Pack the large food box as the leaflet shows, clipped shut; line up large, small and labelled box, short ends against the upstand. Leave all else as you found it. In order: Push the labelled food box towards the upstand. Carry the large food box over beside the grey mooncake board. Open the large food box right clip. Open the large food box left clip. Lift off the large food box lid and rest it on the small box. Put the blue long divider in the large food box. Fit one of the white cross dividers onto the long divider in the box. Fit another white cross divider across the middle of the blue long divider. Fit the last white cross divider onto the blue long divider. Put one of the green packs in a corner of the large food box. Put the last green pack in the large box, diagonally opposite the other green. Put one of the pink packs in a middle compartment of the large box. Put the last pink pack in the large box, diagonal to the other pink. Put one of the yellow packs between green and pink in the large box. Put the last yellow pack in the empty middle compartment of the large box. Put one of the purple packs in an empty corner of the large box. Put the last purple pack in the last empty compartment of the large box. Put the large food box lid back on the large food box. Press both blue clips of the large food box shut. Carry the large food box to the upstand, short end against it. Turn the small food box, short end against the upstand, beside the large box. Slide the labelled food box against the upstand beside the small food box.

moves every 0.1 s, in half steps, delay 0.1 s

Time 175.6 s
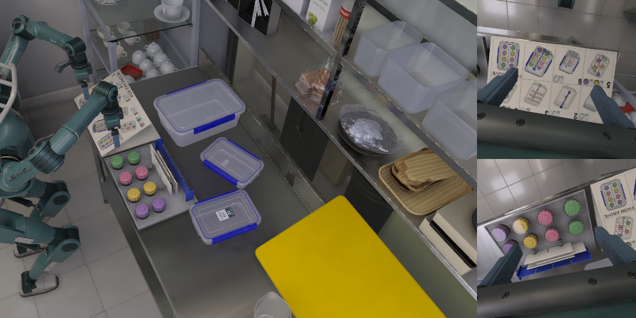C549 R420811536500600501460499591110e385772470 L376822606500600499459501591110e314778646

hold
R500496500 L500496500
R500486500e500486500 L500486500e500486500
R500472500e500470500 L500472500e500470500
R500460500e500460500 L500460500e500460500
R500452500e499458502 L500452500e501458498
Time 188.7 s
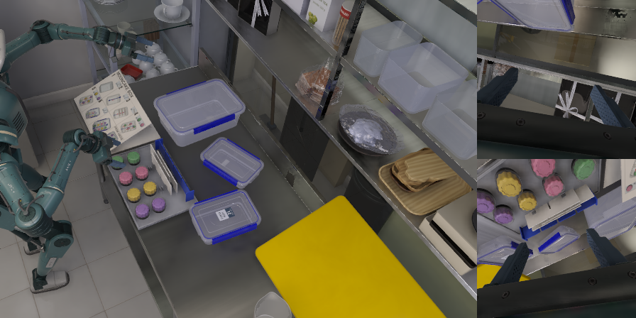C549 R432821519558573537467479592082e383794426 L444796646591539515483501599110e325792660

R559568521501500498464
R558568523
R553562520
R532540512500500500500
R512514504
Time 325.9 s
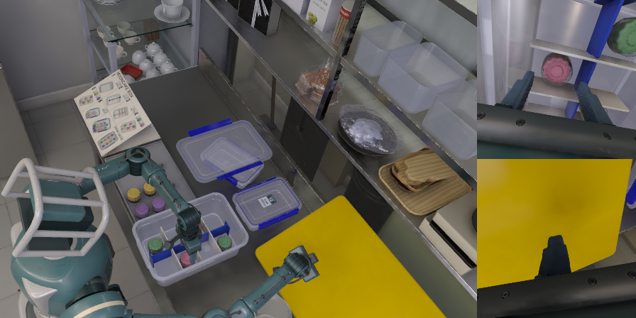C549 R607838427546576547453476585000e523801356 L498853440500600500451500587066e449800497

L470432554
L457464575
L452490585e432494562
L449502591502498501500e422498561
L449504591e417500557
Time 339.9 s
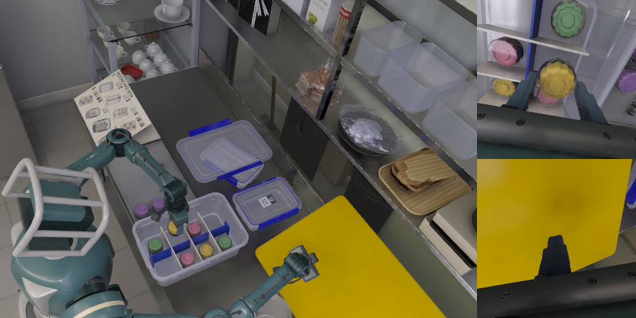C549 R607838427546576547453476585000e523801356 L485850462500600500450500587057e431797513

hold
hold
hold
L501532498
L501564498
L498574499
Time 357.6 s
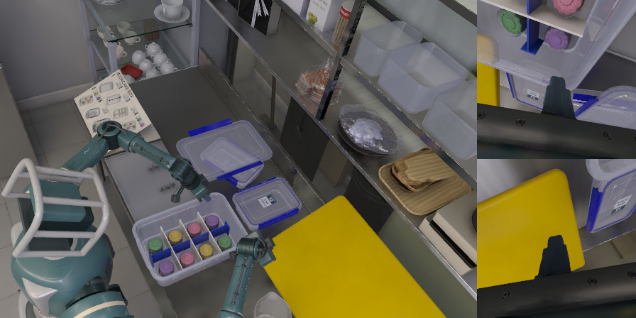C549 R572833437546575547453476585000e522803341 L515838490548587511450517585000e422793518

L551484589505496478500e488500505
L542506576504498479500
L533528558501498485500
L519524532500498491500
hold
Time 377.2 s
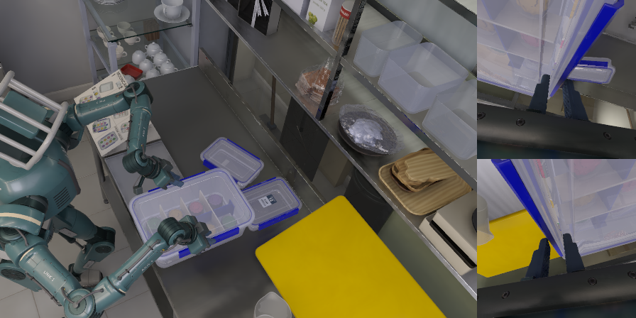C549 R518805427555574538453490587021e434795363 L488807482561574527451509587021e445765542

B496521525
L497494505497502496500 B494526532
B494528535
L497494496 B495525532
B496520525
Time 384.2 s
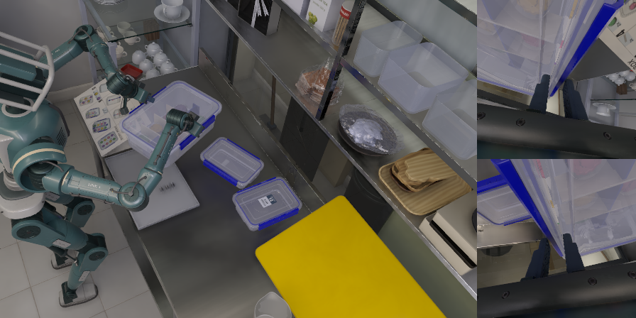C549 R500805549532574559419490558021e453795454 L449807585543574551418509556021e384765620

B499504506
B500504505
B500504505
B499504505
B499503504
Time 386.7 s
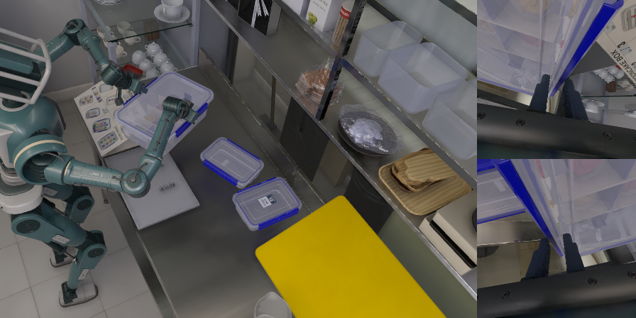C549 R494805564529574561415490552021e452795467 L440807597540574554414509551021e373765628

hold
R516496517500510500500 L526496533500510500500
R532496534500520500500 L555494568500520500500
R539496547501522498500 L567496588499522497500
R537496546501522498500 L567496584499520497500e479518528
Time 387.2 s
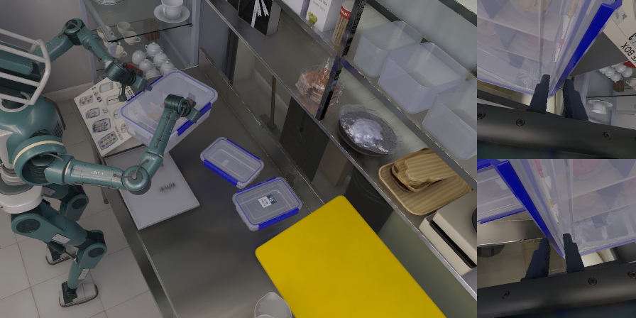C549 R497805568533575558420490559021e453794472 L446807604543575551419509557021e371767631

R536492543501522498500 L569492580502522496500e486514520
R535492542501522498500 L570492578502522496500e493518514
R533494546501522498500 L569494580499520497500e501520507
R533494546503520499500 L570494578499520497500e509520500
R533494546504520497500 L569494576499520497500e517524493
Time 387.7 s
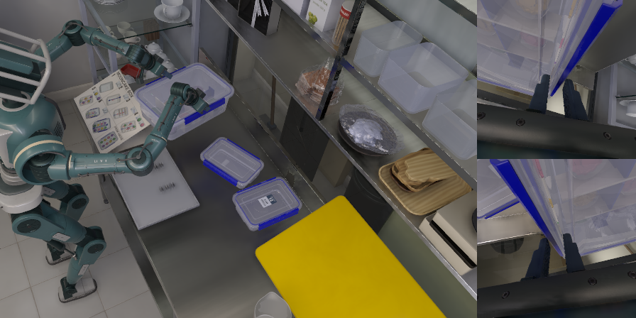C549 R507805580545575549434490575021e453790489 L465807627553575540432509573021e368773636

R532498543502520496500 L568500573499520497500e529524483
R530508542501520498500 L566510569499520497500e532526476
R526518538501518498500 L558520561502516496500e538528470
R516542522501512498500 L536544539501510498500e523534481
R507564508 L515564514e511536497
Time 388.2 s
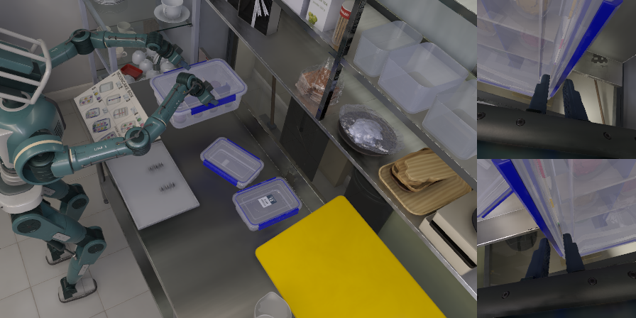C549 R516809593553574540449490586021e448787509 L483811647560575528448509585021e376780631

R503576499 L503574504e499536506
R499576497 L498576499e498536508
R497576496 L496576500e496534507
R497574496 L496574500
R498564495 L498564499
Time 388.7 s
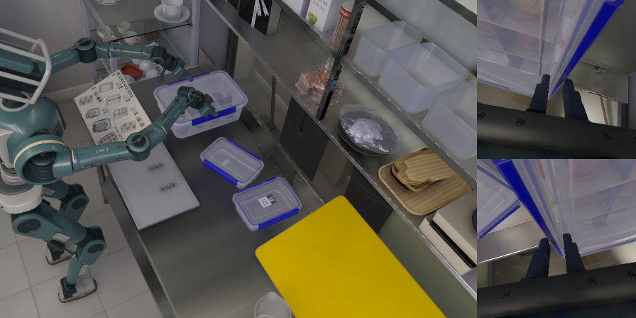C549 R517829594555574539451490587021e448797509 L486831649561574527450509586021e377790632

R500550496 L498550499
R504532497 L501532503
R506518501 L504518505
R510506503 L508506506
R515500505 L512502508
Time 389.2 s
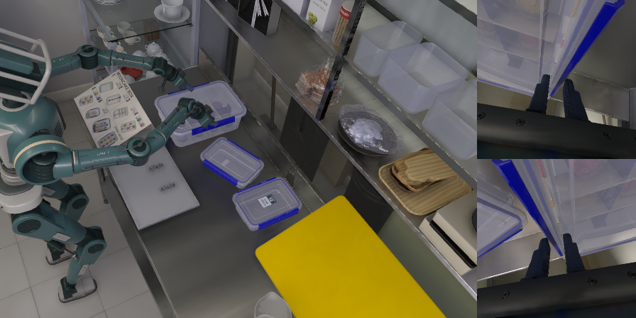C549 R518843595554574539452490587021e447804510 L487844649561575527450509586021e378797630

R519498507 L515502510
R517496506 L514502512
R512496506
L510502512
hold
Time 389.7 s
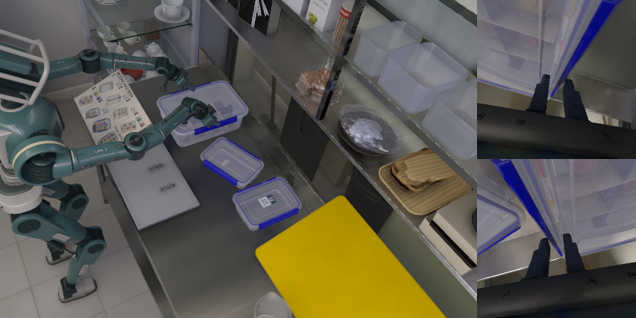C549 R520843595554575539451490587021e444803516 L488844650560575527450509586021e382798626

hold
R505496503 L506502510
R502500501504502497513 L503506508502498496513
hold
hold
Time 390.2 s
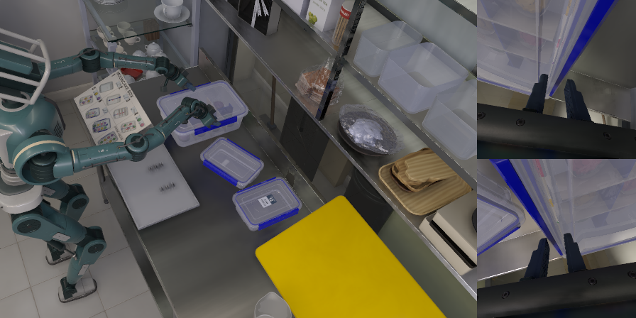C549 R521843596555574539451490587028e445803514 L489844651560575528449509586031e381798627

R497502501500500500500
hold
R500502500
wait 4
R501504498
hold
hold
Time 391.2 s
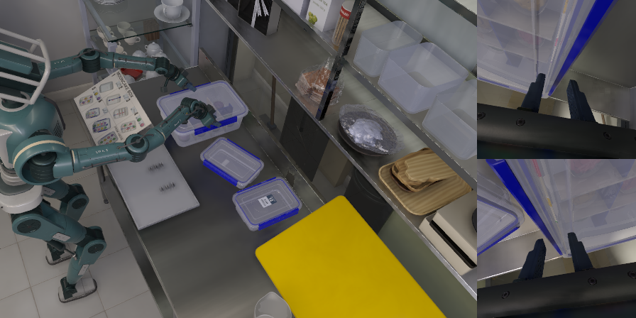C549 R520843596555574540451489587034e445804514 L489845651561574528449509586034e381798627

R501484498 L500484496
R500466496497502501508 L498462495
R497448480500510500500 L490432493
R494450459501522498500e522476453 L479414489e476450528
R492470440501530498500e523484442 L474406485e470444527
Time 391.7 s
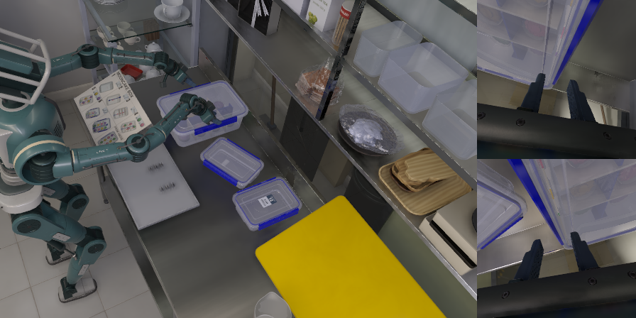C549 R520835593557574536456490589042e447801512 L487834650561574528449509586034e380794629

R490494432503536499500e521498441 L472406484e475448523
R490506427503538499500 L474410485e477452515
R490506427503538499500 L477416484
R488506427503538499500 L485448490
R489506425503538499500
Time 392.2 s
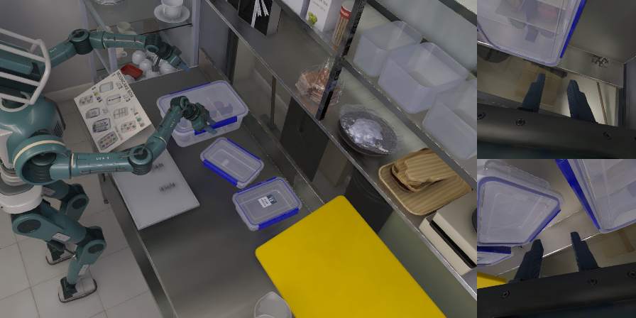C549 R517833574567572517488487598042e452800497 L480810645561574528449509586034e373781634

R490508427503538499500
R490506427501538498500 L502502501
R486504426500538500500
R485504427502538501500e502498470
R485506427503538499500 L500500500
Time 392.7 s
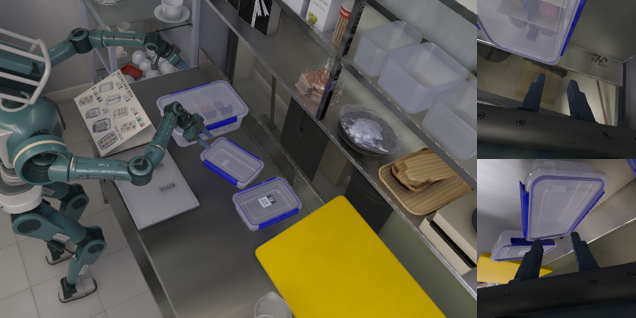C549 R514834554569572494523485596042e453802486 L480810646561574528449509586034e373780634

R485504427503540499500
R485504427503538499500
R485504427501538498500
R485506427501538498500
R485506429502538501500
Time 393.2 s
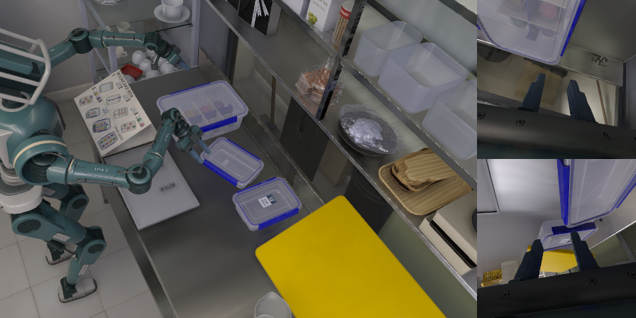C549 R510836534564571472556482581042e453803478 L480810646561574528449510586034e373780634

R483504428502538501500e498498472
R483504428503538499500
R483504428501538498500
R483506428501538498500e497498471
R483504428503538499500e497482467
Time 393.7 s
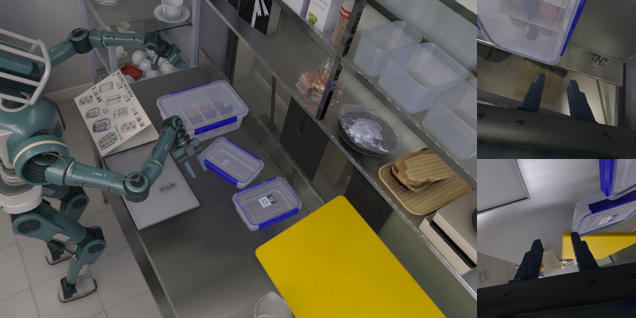C549 R505837514551572453580480556042e452804471 L480810646561574528449510586034e373780634

R483504433503536499500e498472470
R488502458500524500500e498476481
hold
hold
hold
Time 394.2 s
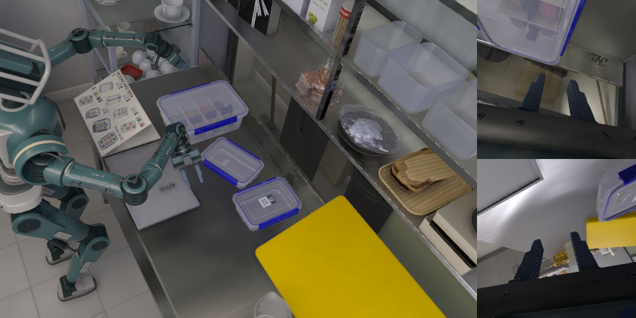C549 R502838503540572444590479538042e452799464 L480810646561574528449509586034e373780634

R500500500
hold
B500499502
B499494509
B497488519
B496482530
B495478538
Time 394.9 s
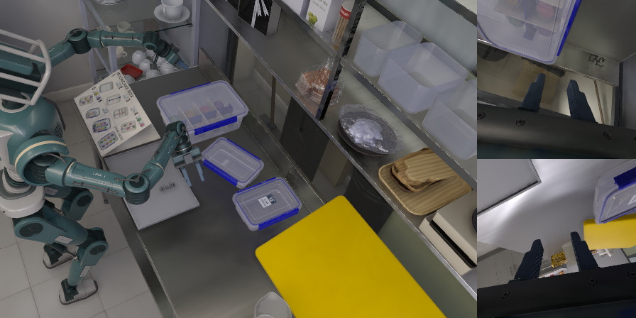C549 R503838506542572445589480540042e454799465 L478810647560574529447510584034e371780633

B494473546
B493469551
B493466556
B493465559
B493464561
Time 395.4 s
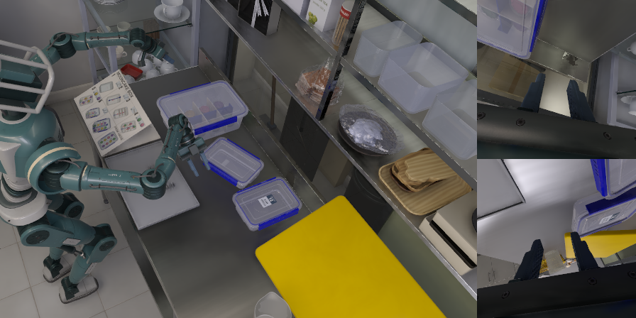C549 R509838520551572453581480555042e468799472 L459810655554574540433510573034e356780622

B493465559
B494467556
B494469551
B494473545
B495477538
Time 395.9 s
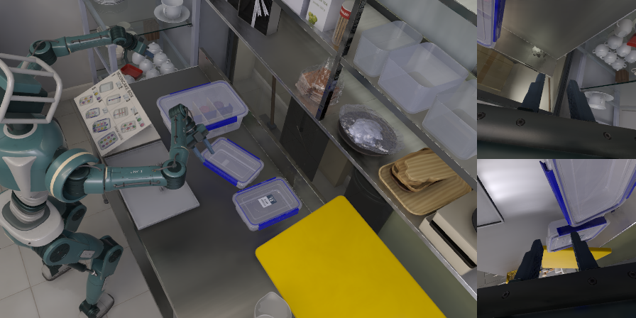C549 R513838540560572465567480572042e483799485 L435810661544574550419510557034e341780607

B496483529
B497489520
B499495510
hold
hold
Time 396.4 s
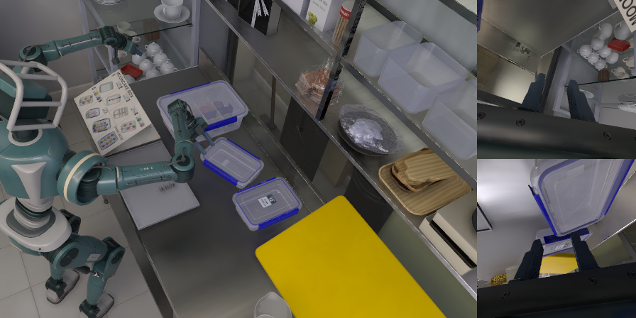C549 R513838549563572471559480578042e489799491 L423810662539574554413510549034e336780599

hold
hold
R525516481
R550534463
R562542453
